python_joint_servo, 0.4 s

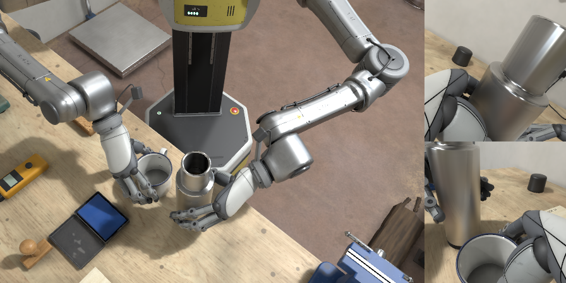R joints 72 76 -73 108 -104 38 -112, 623 -179 54, 1 50 -87, 100 -2 0, 104, tips 9 -10 133, 25 113 135, 7 113 135, -11 113 131. L joints 73 41 -68 94 93 -20 63, 702 -101 112, -31 -85 -42, -94 34 0, 96, tips 10 4 134, 25 -108 136, 6 -107 135, -11 -108 131. Torso joints 652. Camera 1010 -123 806, -53 11 -84, 9 99 7
right.servo_j([1.264, 1.320, -1.272, 1.877, -1.816, 0.664, -1.953])
right.gripper.move(0.104)
right.move_thumb(0.009, -0.010, 0.133)
right.move_index(0.025, 0.113, 0.135)
right.move_middle(0.007, 0.113, 0.135)
right.move_ring(-0.011, 0.113, 0.131)
left.servo_j([1.282, 0.710, -1.192, 1.640, 1.624, -0.341, 1.095])
left.gripper.move(0.096)
left.move_thumb(0.010, 0.004, 0.134)
left.move_index(0.025, -0.108, 0.136)
left.move_middle(0.006, -0.107, 0.135)
left.move_ring(-0.011, -0.108, 0.131)
torso.move(0.652)

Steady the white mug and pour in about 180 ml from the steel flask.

right.gripper.move(0.085)
right.move_thumb(0.011, 0.001, 0.134)
right.move_index(0.025, 0.100, 0.135)
right.move_middle(0.006, 0.100, 0.135)
right.move_ring(-0.011, 0.101, 0.131)
left.gripper.move(0.085)
left.move_thumb(0.011, 0.001, 0.134)
left.move_index(0.025, -0.101, 0.136)
left.move_middle(0.006, -0.100, 0.135)
left.move_ring(-0.011, -0.101, 0.131)
